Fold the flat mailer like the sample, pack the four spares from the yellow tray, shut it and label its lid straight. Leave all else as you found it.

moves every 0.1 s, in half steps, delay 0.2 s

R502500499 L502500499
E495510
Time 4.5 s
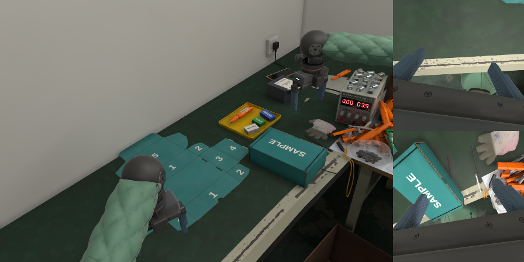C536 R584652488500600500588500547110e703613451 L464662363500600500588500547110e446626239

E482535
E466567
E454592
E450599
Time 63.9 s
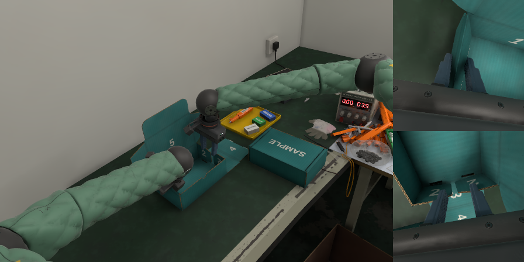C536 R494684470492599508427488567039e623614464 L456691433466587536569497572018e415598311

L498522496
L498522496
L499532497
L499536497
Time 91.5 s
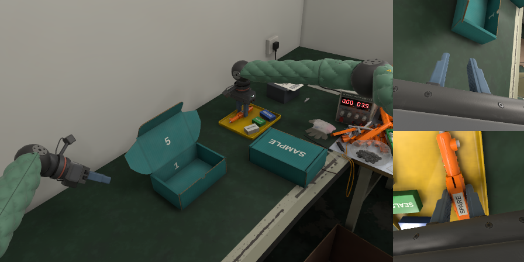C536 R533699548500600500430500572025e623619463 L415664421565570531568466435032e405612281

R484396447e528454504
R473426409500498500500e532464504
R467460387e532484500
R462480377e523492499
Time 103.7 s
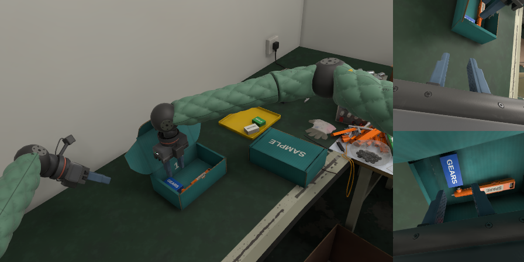C536 R468674445500600501568500573044e593610460 L415664421565570531568466435032e405612281

R606502590498476499500e600498518
R602504588500476500500e596496513
R604504589500476500500e592502508
R605502590500476500500e592502504
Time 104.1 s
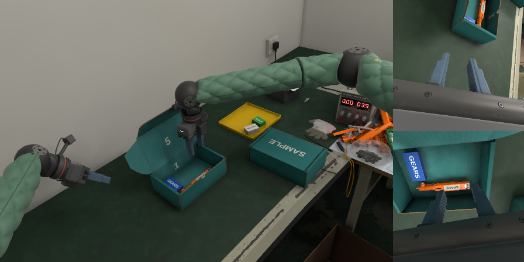C536 R489672464500600500554500584044e615608464 L415664421565570531568466435032e405613280

R604506589500474500500e582500501
R604508593501470498510e584500497
R597508592501458498500e569502496
R594510594500446500500e561502493
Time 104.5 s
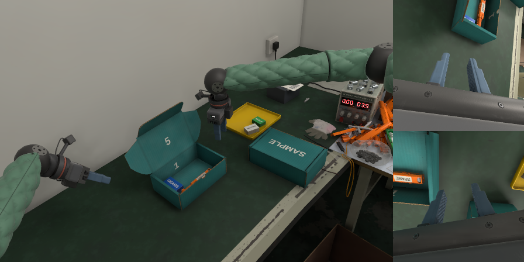C536 R509673481500600500539500592044e631607464 L415664421565570531568466435032e405612281

R593512599500436500500e554502494
R592516601502432501500e548504493
R591516602503430499500e538508494
R581508592503436499500e525500496
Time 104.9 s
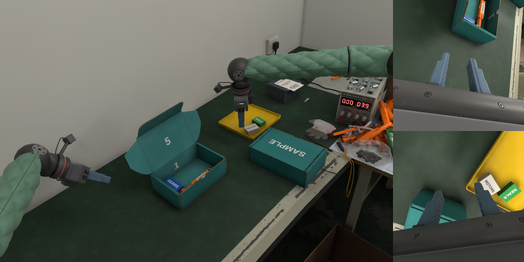C536 R529676503500600499497501600054e646607463 L415664421565570531568466435032e405612281

R552510555500460500500
R514500515500486500500
hold
hold
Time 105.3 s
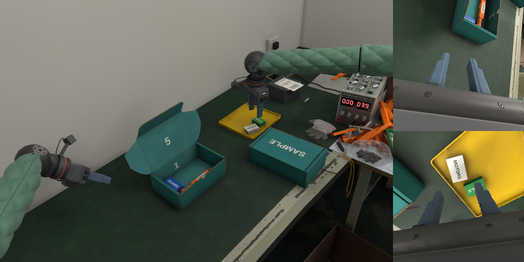C536 R543678519500600499461501592054e655608462 L415664421565570531568466435032e405613281

hold
hold
hold
R497498494
hold
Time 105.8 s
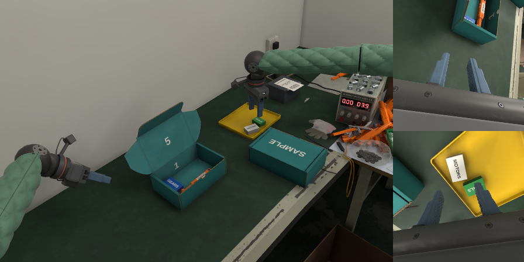C536 R543678519500600500461500592054e655608462 L415664421565570531568466435032e405613281

hold
hold
R486532492500500500497
R470564488500498500500
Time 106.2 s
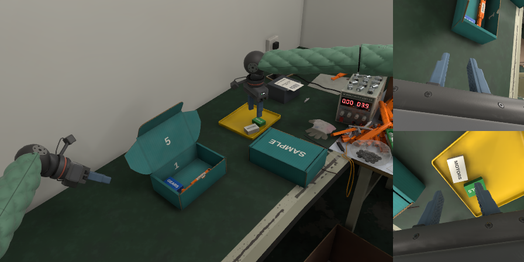C536 R542678518500600500461500592054e654608462 L415664421565570531568466435032e405613281

R470574488
R480568491502498501497e469526503
R492560493502500501500e476520502
R498548496500500500497
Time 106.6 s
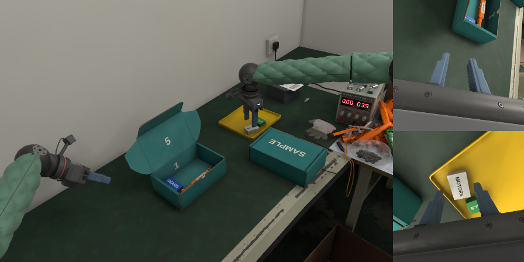C536 R537692516500600500460500591048e649614462 L415664421565570531568466435032e405612281

R499530497500500500500
R501508498502500501497
hold
R501498498500500500497
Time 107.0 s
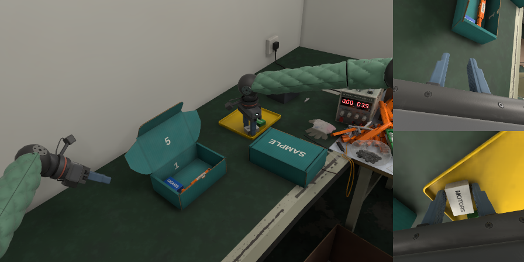C536 R537699516500600500460500592042e648616462 L415664421565570531568466435032e405612281

hold
R499500497500500500497
R501500498
R501498498500500500497
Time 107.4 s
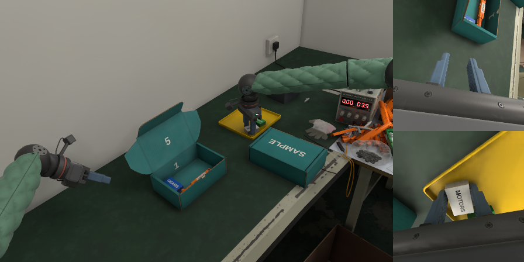C536 R536699516500600500460500591036e647616462 L415664421565570531568466435032e405612281

R501498498
R501490498
R501444498
R498394496500502500500
R485380478500516500500e498458503
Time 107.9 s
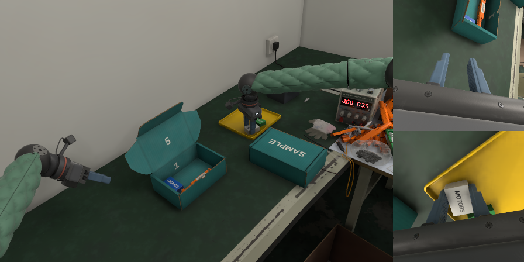C536 R537694516500600500460500592035e648614462 L415664421565570531568466435032e405612281

R468398454500534500500e485460506
R446438428500556500500e472482505
R430478408500572500500e458500506
R419498396500578500500e440502508
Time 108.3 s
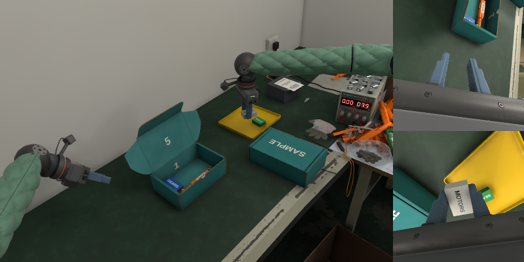C536 R532674510500600500477500597035e649607463 L415664421565570531568466435032e405612281

R419506399498576499500e439508507
R411504406500566500500e425510506
R404506414500556500500e410514504
R398508420499544502500e401514501
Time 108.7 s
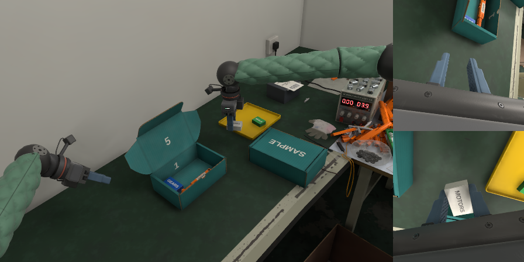C536 R512673486500600501538499593035e635607464 L415664421565570531568466435032e405612281

R396510425499536502500e398510497
R393510426500534500500e389514493
R400508429500530500500e391514489
R441504458499518502500e436510491
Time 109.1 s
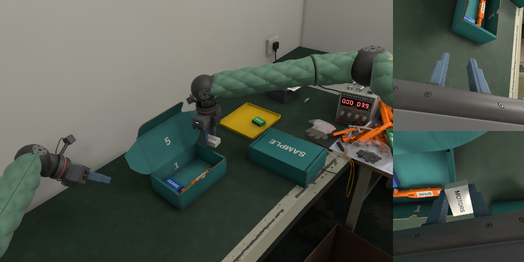C536 R492675471500600500561500579035e620609464 L415664421565570531568466435032e405612281

R483500486e477508496
Re496500500
R503502499500500500500
R500500500
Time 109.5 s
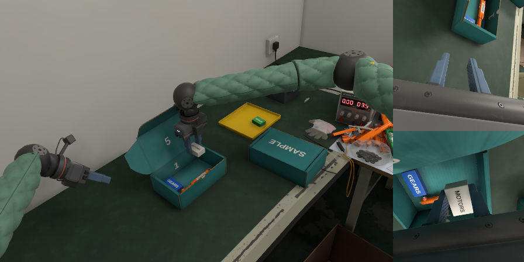C536 R481676464500600500570500572035e607610463 L415664421565570531568466435032e405612281

R502506501
R503536499
R501570498
R501586498
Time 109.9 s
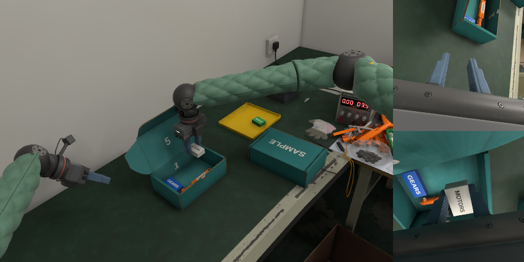C536 R481677464500600500570500572035e606610463 L415664421565570531568466435032e405612280

R501580498
R501564498e488532493
R502544501502498501509e487520495
R501520498e490510497
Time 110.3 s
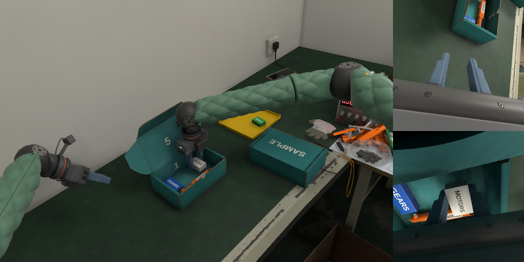C536 R481695464500600500570500572035e605619462 L415664421565570531568466435032e405612281

R501508498500500500500
hold
R503490499
R501446498
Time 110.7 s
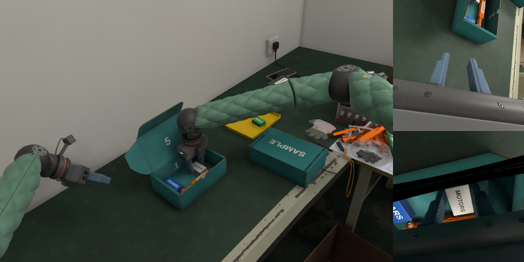C536 R480699464500600500569500572044e604621461 L415664421565570531568466435032e405612281

R501398498e502458505
R502380497e503446506
R511386501e510448506
R545432526500502500500e542470508
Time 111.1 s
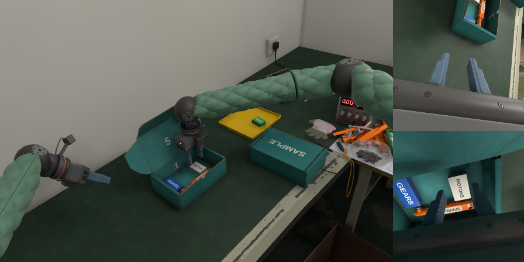C536 R481684464500600500569500572044e606616462 L415664421565570531568466435032e405612281

R582474554500506500500e573486509
R604500568498506499500
R601504569498504499510
R602506572500506500500e585502500
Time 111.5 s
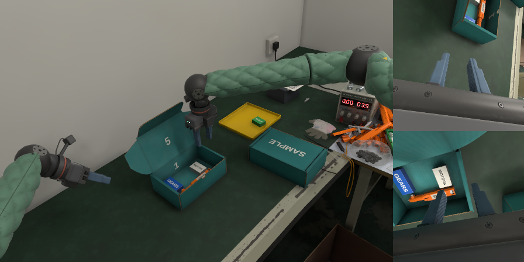C536 R493672471500600500571500570044e616607464 L415664421565570531568466435032e405612281

R599508572500506500500e580500497
R596508578500506500500e569502496
R590510581500506500500e561506493
R590510585501508498500e552504493
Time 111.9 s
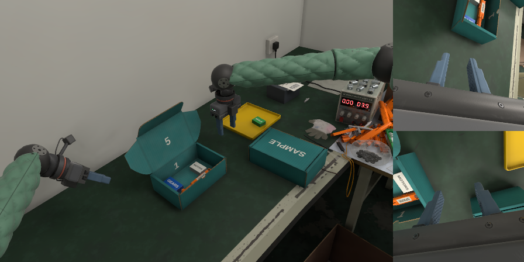C536 R517673490500600500574500567054e640608464 L415664421565570531568466435032e405612281

R590510585501508498500e551502492
R588512584500508500500e546502492
R587510586502508501500e542504491
R587508586502508501500e531502494
